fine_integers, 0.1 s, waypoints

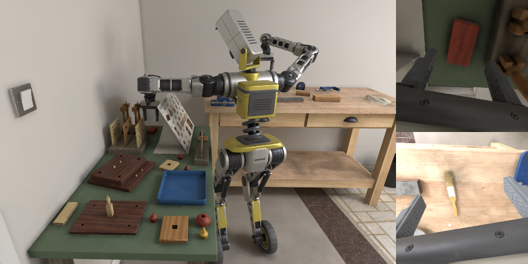R 400 -270 356, -1 0 -100, 0 100 0, 110. L 381 491 91, -1 1 -100, 41 91 0, 68. Base. Camera -1147 563 633, 89 -22 -39, -24 -97 0
40012,-27031,35568,2,-31362,55,11000,38098,49083,9123,-6606,-30602,-67,6820,0,0,0

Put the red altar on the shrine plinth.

40009,-27001,35600,7,-31422,-41,11000,38176,49088,7366,-6517,-30666,-60,6820,-26,-4,4
